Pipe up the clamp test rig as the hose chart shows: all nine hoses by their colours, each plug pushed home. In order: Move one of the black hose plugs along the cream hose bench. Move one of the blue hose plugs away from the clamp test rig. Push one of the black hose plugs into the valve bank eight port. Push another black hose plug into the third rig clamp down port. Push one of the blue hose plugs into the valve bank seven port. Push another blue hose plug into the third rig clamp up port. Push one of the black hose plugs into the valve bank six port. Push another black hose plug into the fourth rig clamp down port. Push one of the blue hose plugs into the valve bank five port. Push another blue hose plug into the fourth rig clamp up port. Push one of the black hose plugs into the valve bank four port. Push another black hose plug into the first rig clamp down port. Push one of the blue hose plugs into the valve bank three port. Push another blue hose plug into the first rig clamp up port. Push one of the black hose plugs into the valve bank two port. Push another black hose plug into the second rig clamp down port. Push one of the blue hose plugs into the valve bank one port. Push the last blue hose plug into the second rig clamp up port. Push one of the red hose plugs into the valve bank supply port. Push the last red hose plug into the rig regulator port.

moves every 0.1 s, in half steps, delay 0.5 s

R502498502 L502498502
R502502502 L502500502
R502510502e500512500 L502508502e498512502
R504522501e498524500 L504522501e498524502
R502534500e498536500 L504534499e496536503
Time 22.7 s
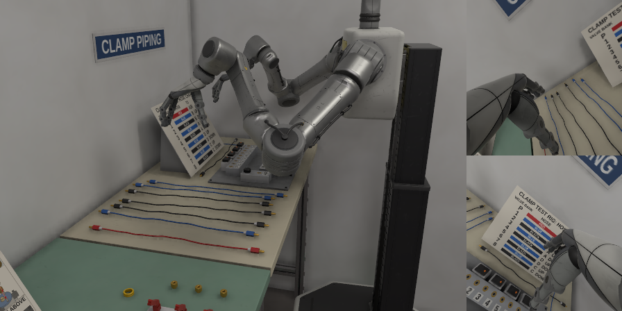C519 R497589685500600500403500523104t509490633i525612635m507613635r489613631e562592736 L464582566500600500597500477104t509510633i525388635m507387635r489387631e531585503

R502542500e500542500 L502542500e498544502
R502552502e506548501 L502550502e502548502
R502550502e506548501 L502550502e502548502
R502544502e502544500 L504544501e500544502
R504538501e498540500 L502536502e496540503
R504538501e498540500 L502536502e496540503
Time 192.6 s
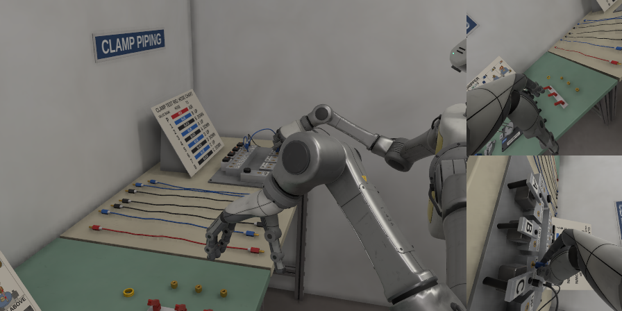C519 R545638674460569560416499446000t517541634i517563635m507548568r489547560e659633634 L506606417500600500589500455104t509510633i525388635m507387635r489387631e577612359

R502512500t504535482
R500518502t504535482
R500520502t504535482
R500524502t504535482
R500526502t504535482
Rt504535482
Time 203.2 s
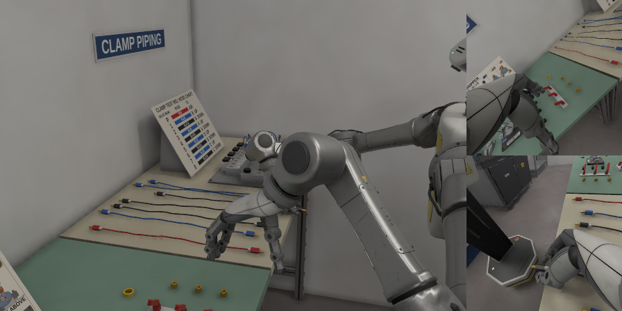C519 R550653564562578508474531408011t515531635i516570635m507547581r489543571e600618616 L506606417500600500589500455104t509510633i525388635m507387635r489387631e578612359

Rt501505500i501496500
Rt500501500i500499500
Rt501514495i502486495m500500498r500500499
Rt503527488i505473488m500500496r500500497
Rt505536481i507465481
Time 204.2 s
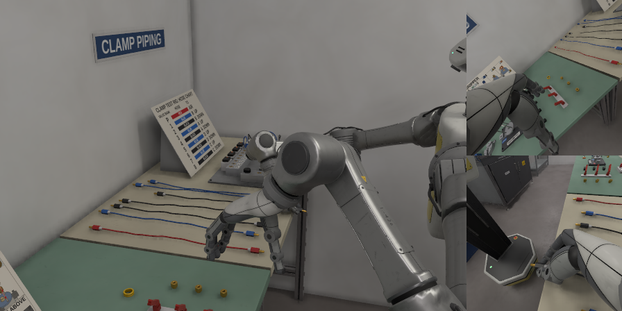C519 R549653564560580510474530408000t517540634i517564635m507547579r489543570e600616617 L506606417500600500589500455104t509510633i525388635m507387635r489387631e578612359

R508438501495492527500t501515495i501484494m500500497r500501497
R510428500495492531500t502516494m500500497r500501497
R510422500494492534500t502516494m500500497r500501498
R510420500494490536500t502520492i503481492m500501497
R510418500494490536500t502523490i504477490r500502499
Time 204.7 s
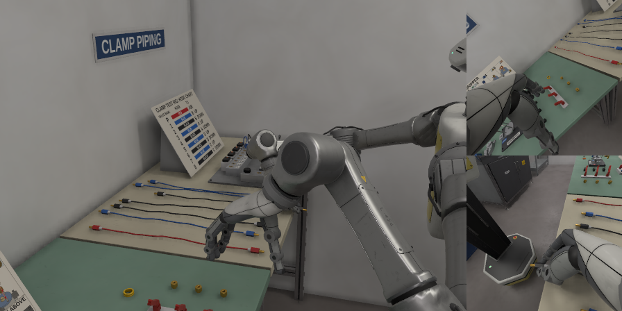C519 R550650564556583510474529408000t517540634i519564635m507547573r489543565e601614619 L506606417500600500589500455104t509510633i525388635m507387635r489387631e578612359

R511418502494490536500t502521491i504479491m500501499
R511420502492490536500t502517494i503483494m500501499r500501499e520484519
R513420502494490536500t502521492i504479491
R513416504494490536500t503524490i504476489
R515410505494490534500t503523491i504477490
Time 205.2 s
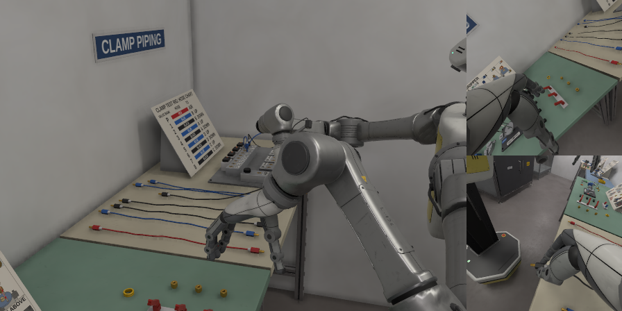C519 R550632564527596510475517405000t517540634i517563635m507548568r489545561e607606627 L506606417500600500589500455104t509510633i525388635m507387635r489387631e578612359

R520402509496488533500t503524490i504476489
R526394512498490533500t503528488i505473487
R529392513499490529500t504531485i506470485e510458512
R531392517500492524500t505534483i507467482e508454511
R531394517502492522500t505534483e508448509
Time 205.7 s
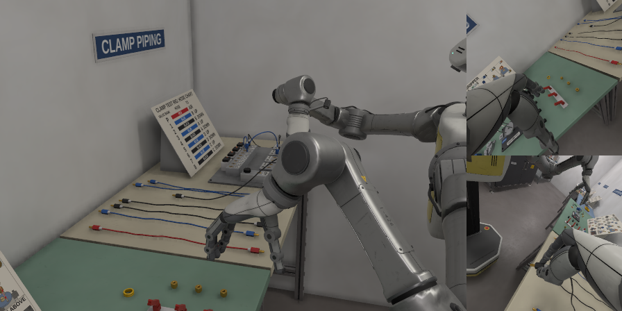C519 R551610564493600505480504402000t517540634i518563635m507549567r489547560e613600633 L506606417500600500589500455104t509510633i525388635m507387635r489387631e577612359

R534392518502492522500t505534483e510444508
R534392518502492524500t504534483e507448507
R534396518502492524500t504534483
R532394519502492522500t504534483
R532398523502494522500t504534483
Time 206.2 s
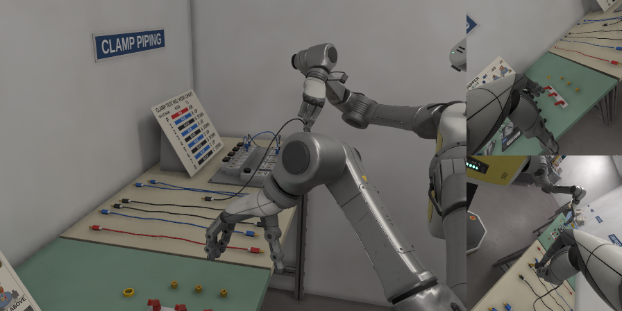C519 R556582567467594503489499401000t517541634i517563635m507549567r489547560e616587637 L506607417500600500589500455104t509510633i525388635m507387635r489387631e578612359

R539426538502500522500t504534483
R543462558501506518500t504534483
R534518569502512510500t504530486i506470485e562536528
R526564569500518502500t503527488i505473487
R519588564499520496500t504531486i506470485
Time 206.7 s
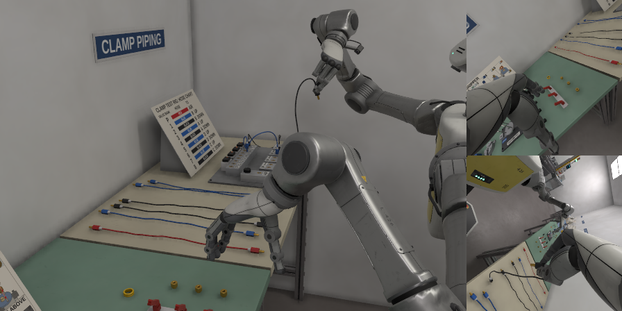C519 R563556571449586501496499400000t517541634i517563635m507549567r489547560e618576638 L506606417500600500589500455104t509510633i525388635m507387635r489387631e577612359

R519590562499520494500t504534483i507466482
R519590562499520494500t504534483e577572513
R519590560499520494500t504534483
R517590562499520496500t504534483
R519588562499520496500t504534483
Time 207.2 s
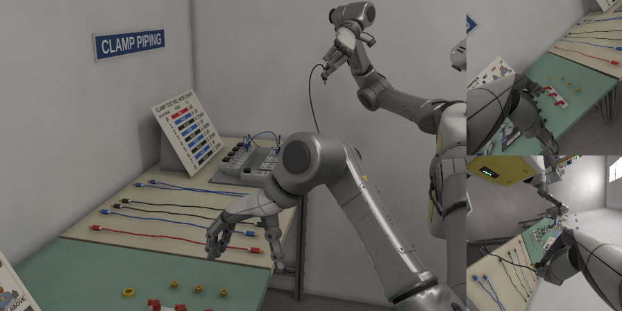C519 R571555587439579507487499401000t517540634i518563635m507549567r489547560e638582645 L506606417500600500589500455104t509510633i525388635m507387635r489387631e578612359

R519590562499520494500t504534483e574562491
R519588560501520494500t504534483e565560487
R517590560499520494500t504534483
R517590562499520496500t504534483
R519588564499520496500t504534483
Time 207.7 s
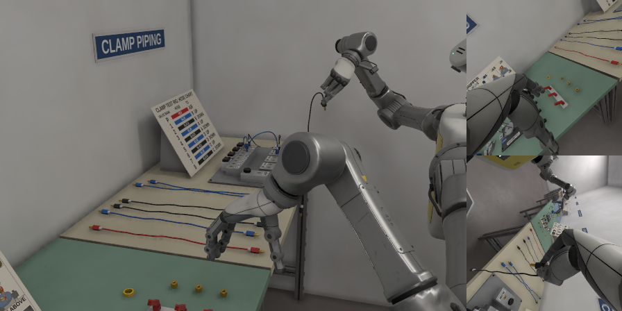C519 R575576602444581515471498404000t517541634i517563635m507549567r489547560e655597647 L506606417500600500589500455104t509510633i525388635m507387635r489387631e577612359

R519582564501522496500t504534483
R516568566504530497500t504534484
R512552569504536499500t504534484e542524483
R508528568505538503500t504534483
R505512562507538505500t504534483
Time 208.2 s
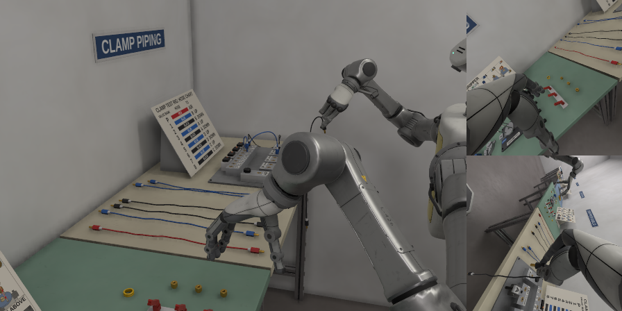C519 R580603621452584524453498412000t517541634i517563635m507549567r489547560e678616642 L506606417500600500589500455104t509510633i525388635m507387635r489387631e577612359

R504498556509538505500t504534483
R501490555509538505500t504534483
R494484556509536507500t504533483
R484484560509536507500t504533483
R462488563509536507500t504533483
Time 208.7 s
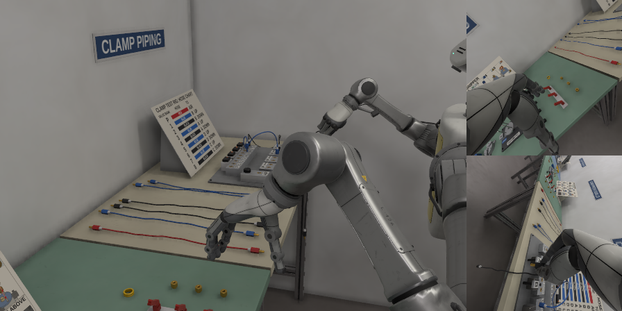C519 R584618639461584539429500429000t517541634i517563635m507549567r489547560e689621637 L506606417500600500589500455104t509510633i525388635m507387635r489387631e577612359

R438490566509532507500t504533484
R417494557509520505500t504533484
R403498547t504533484
R395500539505502503500t504533484
R395500537505500503500t504533484
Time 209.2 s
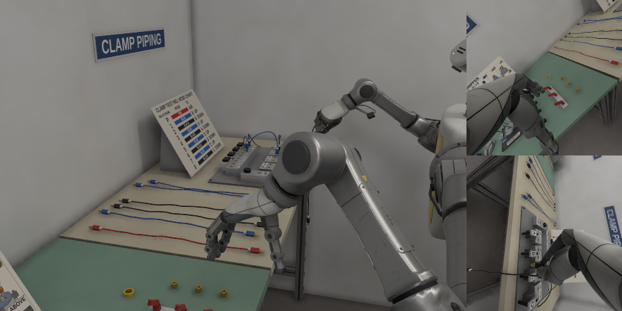C519 R582616656474579555410501456000t517541633i517563635m507549567r489547560e687617639 L506606417500600500589500455104t509510633i525388635m507387635r489387631e577612359

R394500535505498503500t504533484
R394502535505498503500t504533484
R392502533505498503500t504533484
R392502533505498503500t504533484
R392504535505498503500t504533484
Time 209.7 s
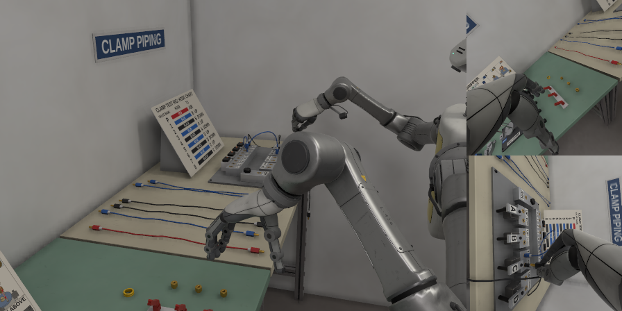C519 R559617670480576562405501468000t517541634i517563635m507549567r489547560e664616643 L506606417500600500589500455104t509510633i525388635m507387635r489387631e577612359

R396508534505498503500t504533484
R415526527t504533484
R438542517504498501500t504533484
R467548508t504533484
R488540502t504533484
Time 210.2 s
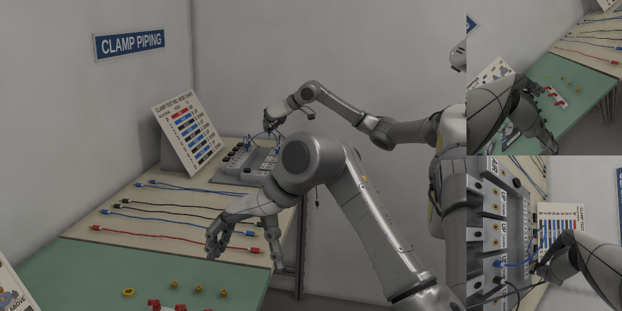C519 R531619681479574564405502467000t517541634i517563635m507549567r489547560e637613640 L506606417500600500589500455104t509510633i525388635m507387635r489387631e577612359

R500524498t503530486i506469484
R502508498t502523491i505476489r499501499
R500500498t501514495i503483493m500500499
R500498500500500502500t501514495i503484494
Rt501515495m500500501
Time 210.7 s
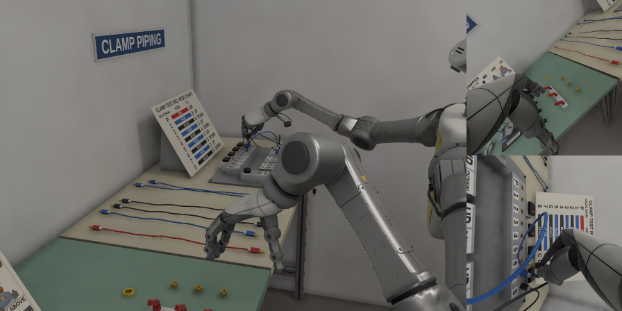C519 R515628687479573565406503467000t517541634i517563635m507549567r489547560e624612635 L506606417500600500589500455104t509510633i525388635m507387635r489387631e577612359

Rt501516495m500500501r500499501
Rt501516495
Rt501516494
Rt501516494
Rt501516494
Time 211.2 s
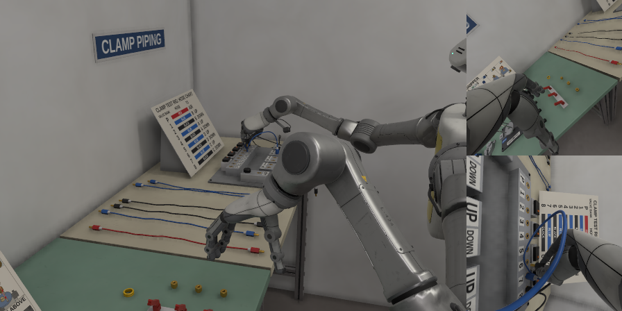C519 R514632687478573565406502467000t517539634i517563635m507549566r488547559e625615635 L506606417500600500589500455104t509510633i525388635m507387635r489387631e578612359

Rt501516495
R502508498502502502500t501516495
R501520496503504506500t501516495
R502522498503504506500t501516494
R502512500t501516494
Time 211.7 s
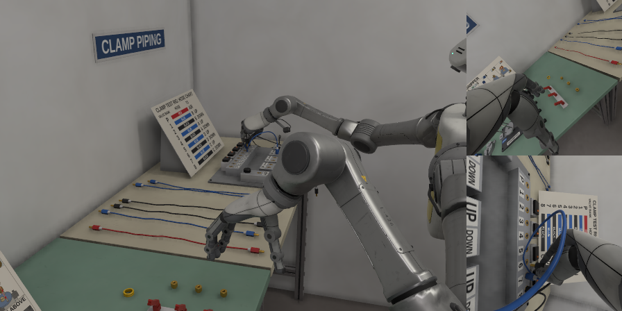C519 R514632687478573565406501467000t517539634i518563635m507549567r488546560e625615635 L506606417500600500589500455104t509510633i525388635m507387635r489387631e577612359

R496502501t501516494
R492500501t501516495
R492500501t501516495
R494498501t501516495
R498500500t501516494
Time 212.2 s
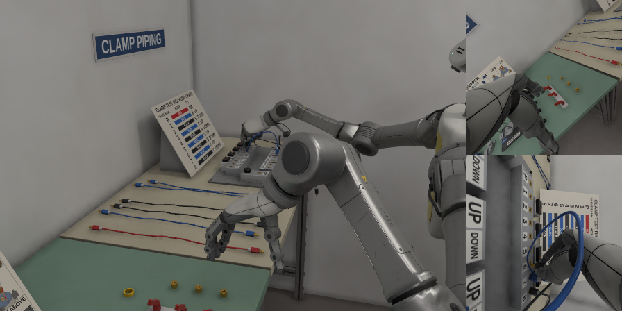C519 R514635686478571567405500469000t517539634i518563635m507549567r488546560e626618634 L506606417500600500589500455104t509510633i525388635m507387635r489387631e577612359

R502502500t501516494
R504508501t502516494
R502510502t502516494
R502508500t502516494
Rt502516494
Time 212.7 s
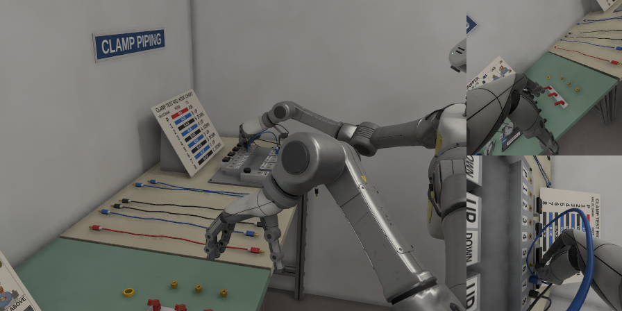C519 R512636687478571567405500469000t517539634i518563635m507549567r488546560e624617633 L506606417500600500589500455104t509510633i525388635m507387635r489387631e577612359

Rt502520493i503480492
Rt503524490i504477489
Rt503528488i505473487
Rt504531486i506470485
Rt504535483i506467482
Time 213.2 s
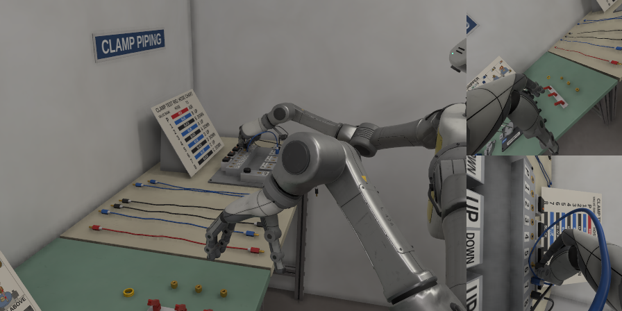C519 R512638687477571567405499469000t517539634i518563635m507549567r488546560e624618633 L506606417500600500589500455104t509510633i525388635m507387635r489387631e577612359

R502504502t504535483
R502508502t505535483
R502514502t505534483
R503522504t505534483
R503522504t505534483
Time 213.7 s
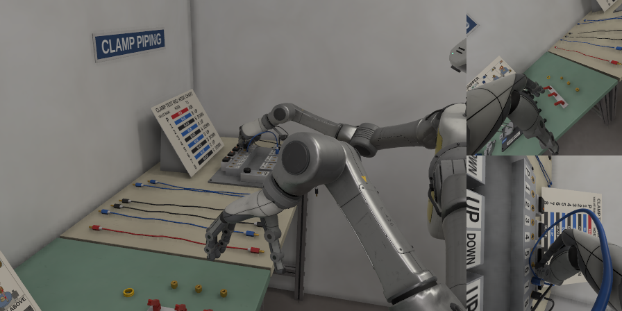C519 R512638687477571567405499469000t517540634i518562635m507549567r488546560e624618633 L506606417500600500589500455104t509510633i525388635m507387635r489387631e577612359

R503524504t505534483
R503526504t505534483
Rt505534483
Rt504535482
Rt504535482
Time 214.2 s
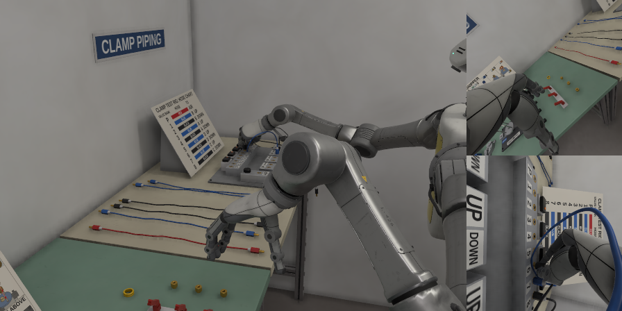C519 R512639687477570567405499469000t517540634i518562635m507549567r488546560e624619633 L506606417500600500589500455104t509510633i525388635m507387635r489387631e577612359

R502512502t504535482
R502504502t504535482
R502498500t504535482
R502494500t504535482
R502492500t504535482
Rt504535482
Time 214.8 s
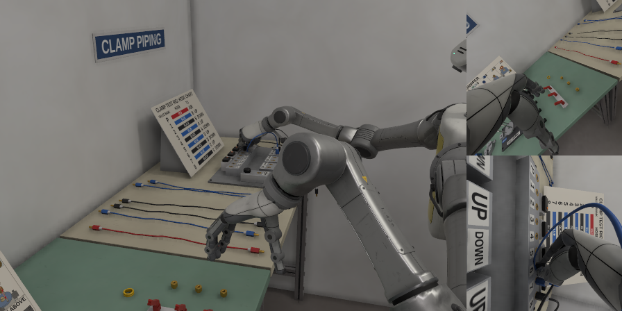C519 R512640687477570567405499469000t517540634i517563635m507549567r488546560e624619632 L506606417500600500589500455104t509510633i525388635m507387635r489387631e577612359

Rt504535482
Rt504535482
Rt504535482
R504496499t502519493i503482493
R504498499t500499500i500499500
R502500500i499500500
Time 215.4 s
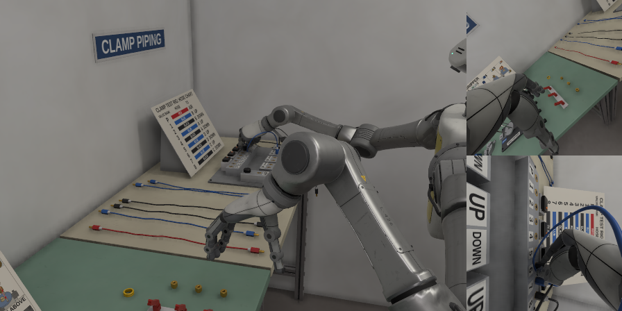C519 R512640687478571567405500469000t517540634i518563635m507549567r488546560e624619633 L506606417500600500589500455104t509510633i525388635m507387635r489387631e577612359

Ri499500500
Rt500500499i500500499
Ri500501499
Rt499496500i500505500
Rt499492500i500508500m500500502r500498505
Ri499506501m500500506r501497507
R504500497i499505501m500499506r501498508
Rt500499501i498505501m500498509r500499506
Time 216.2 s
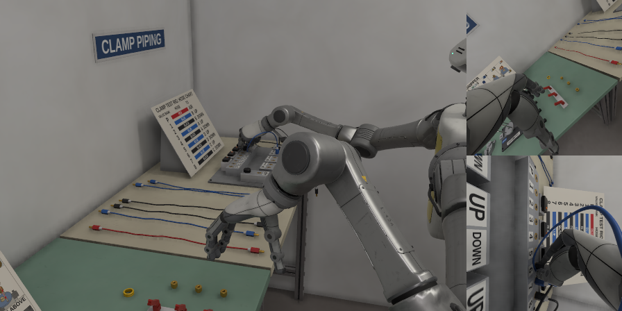C519 R512640687478571567405500469003t516538634i517565635m507549567r488546560e624619633 L506606417500600500589500455104t509510633i525388635m507387635r489387631e577612359

Ri498505501r500500504
Ri498506501m499500505
Ri499506501
R502496498i499507501m500500502
R507478481m500500501
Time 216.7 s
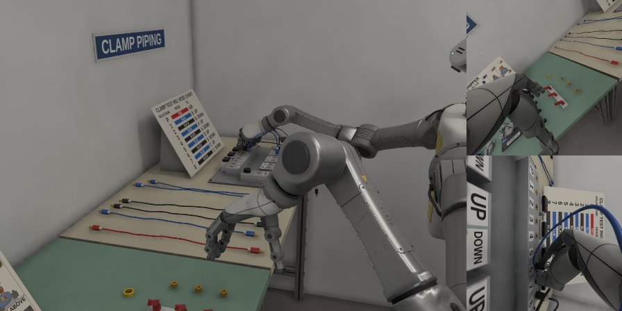C519 R512640687478571567405500469013t515530633i517570635m507548573r489544568e624619633 L506606417500600500589500455104t509510633i525388635m507387635r489387631e577612359

R514456461i499507501e511502504
R518430452i500501501
R522414452i500496500
R536408459500498500500i500494500
R555416468498494500500i500495499
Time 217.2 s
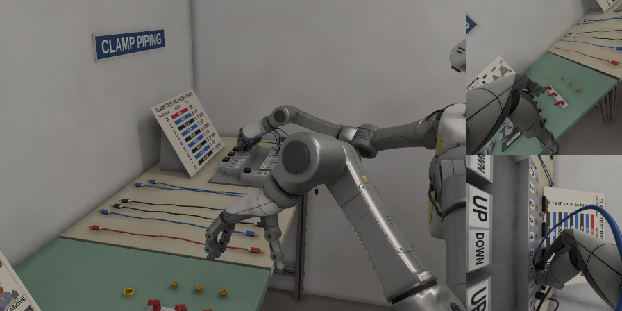C519 R512639685477571567405500469014t515530634i516574636m507547580r489544571e625619633 L506606417500600500589500455104t509510633i525388635m507387635r489387631e577612359

R583444473498488498500
R603472476500484498500
R616494478500482498500
R618502477498482498500
R618504477498482498500
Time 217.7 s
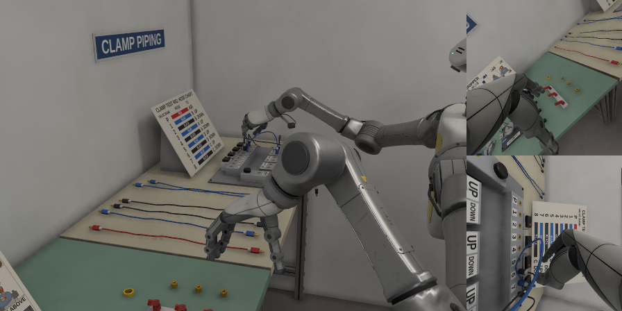C519 R520618674476570567406499467013t515530634i516571636m507547580r489544571e632615637 L506606417500600500589500455104t509510633i525388635m507387635r489387631e578612359

R616502478498482498500
R618502479500482498500
R618504479500482498500
R616504478500480498500e604514478
R614506478500480498500e598522469
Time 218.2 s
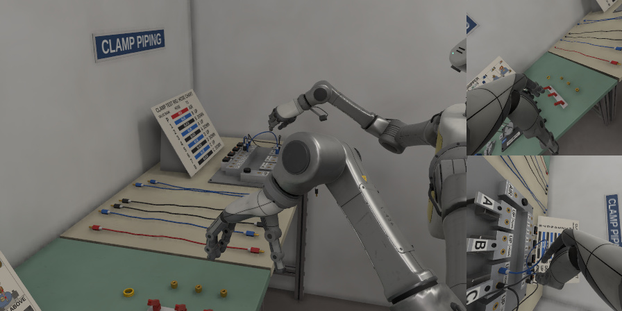C519 R548615667466570562412499452012t515530634i516570635m507547580r489544571e660618642 L506606417500600500589500455104t509510633i525388635m507387635r489387631e577612359

R611522483498482498500
R603542486498482498500
R577572497500484498500
R546596506500486498500
R523610514500488498500
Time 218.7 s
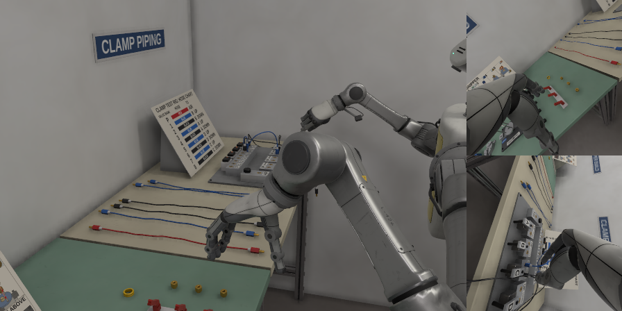C519 R578616661455570556422500438012t515530634i516570635m507547580r489544571e689622637 L506606417500600500589500455104t509510633i525388635m507387635r489387631e577612359

R511612514500490498500
R506606513500492498500e494552465
R504594511502494500500
R504574510502494500500
R503552508
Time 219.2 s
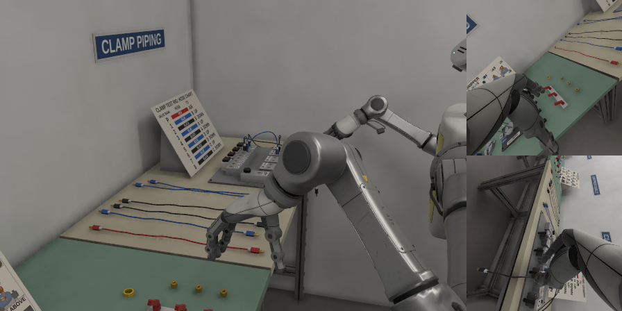C519 R594636660448570548431499427012t515530634i516570635m507547580r489544571e703635624 L506606417500600500589500455104t509510633i525388635m507387635r489387631e577612359

R503528504
R502512500
hold
hold
R502498500
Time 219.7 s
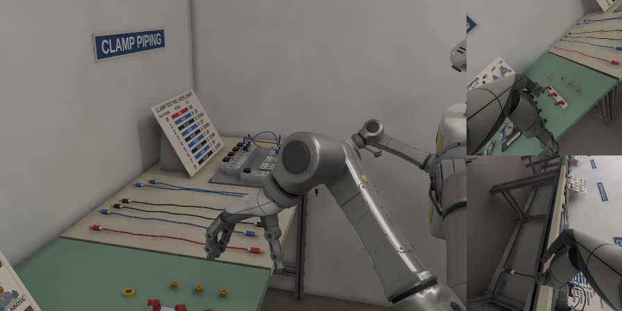C519 R595659664445570545436500423012t515530634i516570635m507547580r489544571e702645616 L506606417500600500589500455104t509510633i525388635m507387635r489387631e577612359

hold
R502502500500498500500
R500516502498498498500
R497532505497498496500
R495548507497500494500
R495558507497500494500
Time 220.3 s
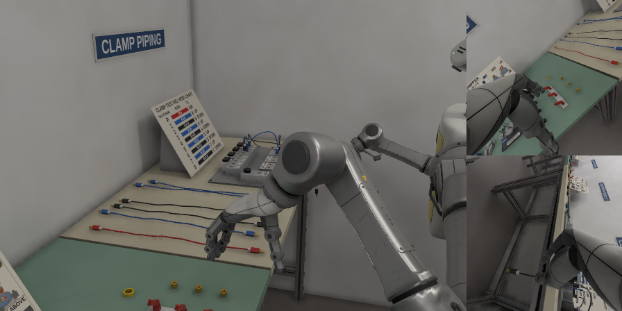C519 R595660664446570546436500423012t515530634i516570635m507547580r489544571e702646616 L506606417500600500589500455104t509510633i525388635m507387635r489387631e577612359

R495564509497498494500
R493562509497498494500e473516497
R484552515497498494500e466514502
R477540518499500494500e461508509
R477522520
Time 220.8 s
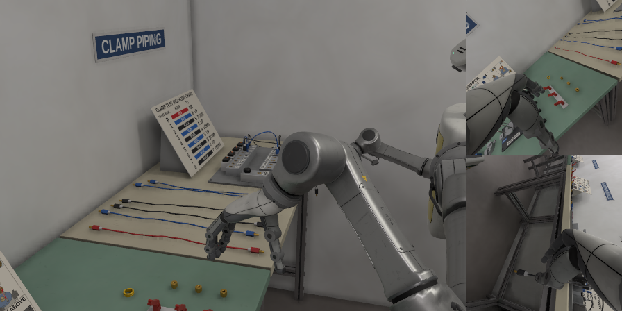C519 R594670665447573543437500422012t515530634i516570635m507547580r489544571e699648615 L506606417500600500589500455104t509510633i525388635m507387635r489387631e577612359

R481506518
R488498510500500500500
R495498505
hold
hold
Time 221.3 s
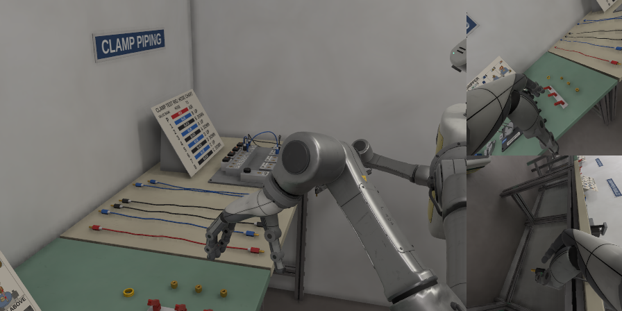C519 R589683669450576541438502422012t515530634i516570635m507547580r489544571e691651616 L506606417500600500589500455104t509510633i525388635m507387635r489387631e577612359

hold
R500498500t500504500i500496500
R498500500t501505500i501495500
Rt501505500i501495500
Rt501505500i501495500
Rt501505500i500495500
Rt501505500i500495500
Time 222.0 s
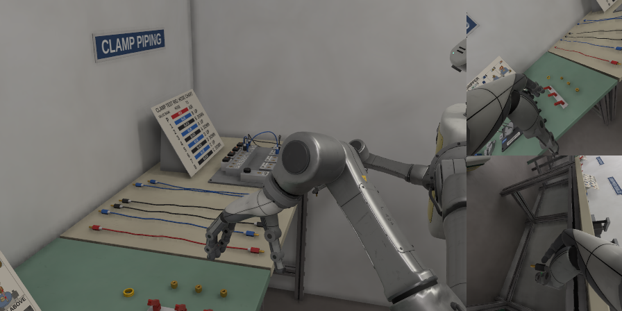C519 R587683671450577541438502422012t515530634i516570635m507547580r489544571e689650618 L506606417500600500589500455104t509510633i525388635m507387635r489387631e577612359

Rt501507498i501493498
Rt502520492i504479491m500500497r500500498
Rt504533484i507468483r500500497
Rt504536482i506466481m500500496r500500497
Rt504537482i506465481m500500497r500500497
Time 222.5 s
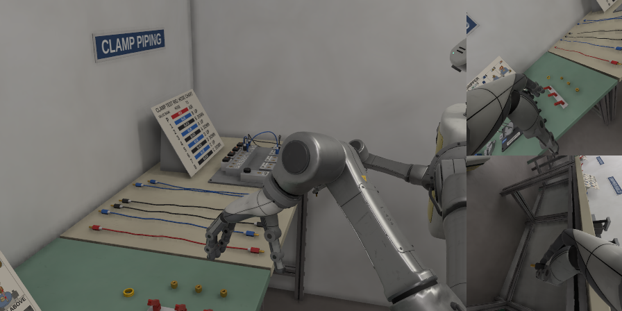C519 R587684671450577541438502422002t516537635i517564636m507547580r489544571e688650618 L506606417500600500589500455104t509510633i525388635m507387635r489387631e577612359

Rt504536482m500500497r500500497
R502494500502500502500t504536482m500500497r500500497
R506470499t504536482m500500497r500501497
R510442496503502504500t504535482i507465480m500500497r500501497
R513416496503502506500t504535482m500500497r500501497
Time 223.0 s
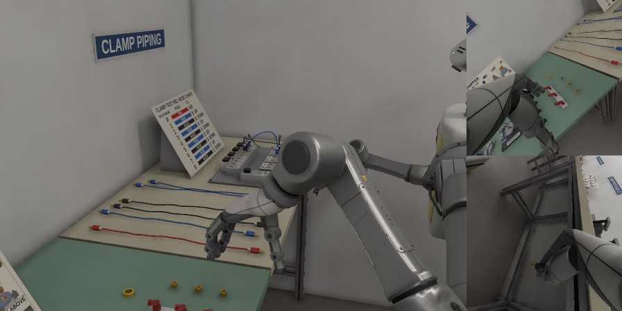C519 R587684671450577541438502422000t517539634i518561635m507547576r489544568e688650618 L506606417500600500589500455104t509510633i525388635m507387635r489387631e577612359

R515402493501500506500t504535482m500500497
R516394497501500506500t504535482m500500497r500501498e518470519
R515392504503500506500t504535482m500501498
R515392518503498506500t504535483m500501498r500502499
R514396534501496506500t504535483
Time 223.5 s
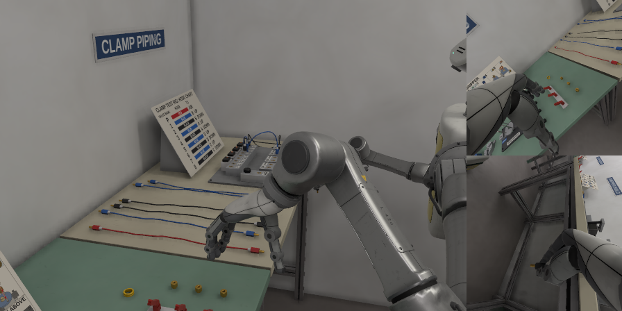C519 R588676671449575543437502422000t517540634i517562635m507548572r489545563e692647619 L506606417500600500589500455104t509510633i525388635m507387635r489387631e577612359

R513404553501496504500t504535483
R512412567500494502500t504535482
R505418576500494500500t504535482e456440548
R495422578500494500500t504535483e443440546
R468432571t504535483
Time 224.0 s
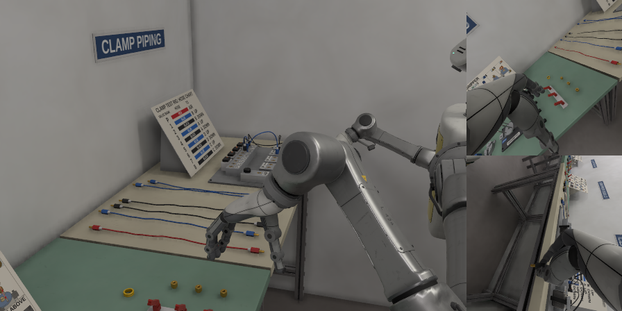C519 R592648673446571544437501422000t517539634i517562635m507549568r489547560e696637626 L506606417500600500589500455104t509510633i525388635m507387635r489387631e577612359

R440448561498500502500t504535483
R413468546499504504500t504535483
R398484532499506504500t504535483
R392496523499506504500t503535483
R396504518499506504500t503535483
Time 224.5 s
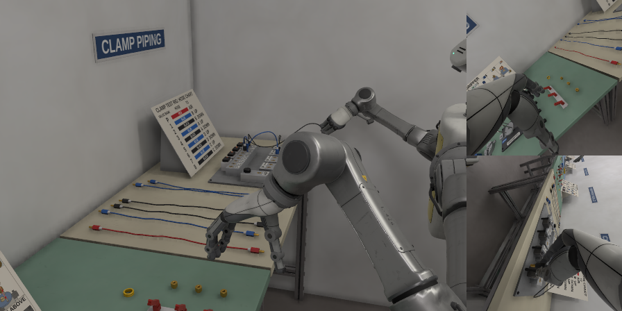C519 R592626691442571540442499418000t517539634i517562635m507549568r489547560e683621639 L506606417500600500589500455104t509510633i525388635m507387635r489387631e577612359

R411528513498506502500t503535483
R435544509498506502500t503535483
R466552504t503535483
R489548498502502502500t503535483e484530489
R500532498t503535483
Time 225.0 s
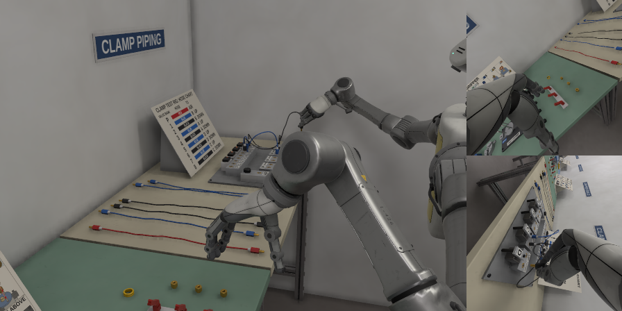C519 R568620702441570539440494420000t517539634i517562635m507549568r489547560e658612644 L506606417500600500589500455104t509510633i525388635m507387635r489387631e577612359

R502516498t503535483
Rt503535483
Rt503535483i507464480
Rt503535483
Rt503535483
